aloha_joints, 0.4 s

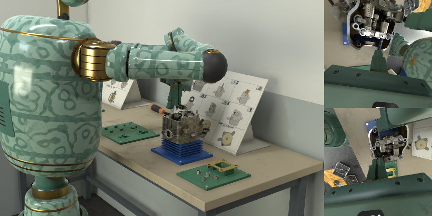R joints 94 42 -81 120 -131 120 127, 413 -155 208, 1 0 -100, 100 0 1, 4. L joints 87 -3 -79 61 143 -124 19, 447 -73 169, -42 -12 -90, -91 2 42, 0. Torso joints 312. Base. Camera -551 -1404 606, 57 78 -26, 81 -58 1
[1.523, -0.059, -1.370, 1.065, 2.499, -2.156, 0.333, 0.00, 1.647, 0.728, -1.410, 2.092, -2.281, 2.101, 2.215, 0.03, 0.312, 0.000, 0.000, 0.000]

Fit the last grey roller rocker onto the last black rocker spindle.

[1.353, 0.206, -1.213, 1.541, 2.124, -1.846, 0.275, 0.00, 1.610, 0.725, -1.423, 2.092, -2.305, 2.071, 2.230, 0.04, 0.312, 0.000, 0.000, 0.000]
